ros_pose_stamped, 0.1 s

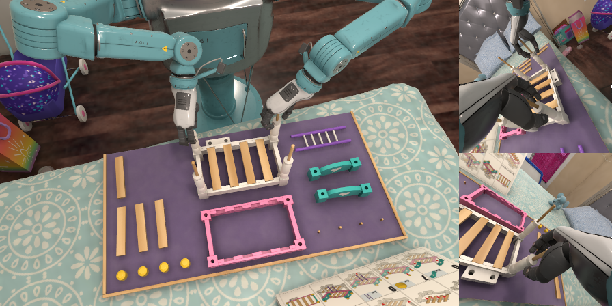R 480 -113 164, 0 0 -100, 94 -34 0, 31, tips 15 24 124, 24 70 125, 7 71 125. L 485 121 163, 1 1 -100, -31 95 0, 33, tips 16 -23 125, 24 -71 126, 6 -71 126. Base. Camera 916 -66 876, -45 5 -89, 18 98 -3
right_pose: {position: {x: 0.4798, y: -0.1133, z: 0.1642}, orientation: {x: 0.820, y: 0.573, z: 0.000, w: 0.001}}
right_gripper: {position: 0.0313}
right_thumb: {thumb_x: 0.0151, thumb_y: 0.0243, thumb_z: 0.1239}
right_index: {index_x: 0.0242, index_y: 0.0700, index_z: 0.1251}
right_middle: {middle_x: 0.0066, middle_y: 0.0711, middle_z: 0.1247}
left_pose: {position: {x: 0.4848, y: 0.1208, z: 0.1629}, orientation: {x: -0.158, y: 0.987, z: 0.003, w: 0.003}}
left_gripper: {position: 0.0329}
left_thumb: {thumb_x: 0.0158, thumb_y: -0.0231, thumb_z: 0.1246}
left_index: {index_x: 0.0240, index_y: -0.0714, index_z: 0.1255}
left_middle: {middle_x: 0.0065, middle_y: -0.0706, middle_z: 0.1259}
base: {forward: 0.0000, left: 0.0000, turn_left: 0.000}

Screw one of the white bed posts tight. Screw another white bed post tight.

right_pose: {position: {x: 0.4805, y: -0.1141, z: 0.1639}, orientation: {x: 0.712, y: 0.702, z: 0.000, w: -0.001}}
right_gripper: {position: 0.0324}
right_thumb: {thumb_x: 0.0152, thumb_y: 0.0234, thumb_z: 0.1239}
right_index: {index_x: 0.0242, index_y: 0.0706, index_z: 0.1251}
right_middle: {middle_x: 0.0066, middle_y: 0.0708, middle_z: 0.1250}
left_pose: {position: {x: 0.4835, y: 0.1200, z: 0.1629}, orientation: {x: -0.323, y: 0.946, z: 0.000, w: 0.000}}
left_gripper: {position: 0.0340}
left_thumb: {thumb_x: 0.0148, thumb_y: -0.0227, thumb_z: 0.1246}
left_index: {index_x: 0.0239, index_y: -0.0714, index_z: 0.1255}
left_middle: {middle_x: 0.0065, middle_y: -0.0713, middle_z: 0.1259}
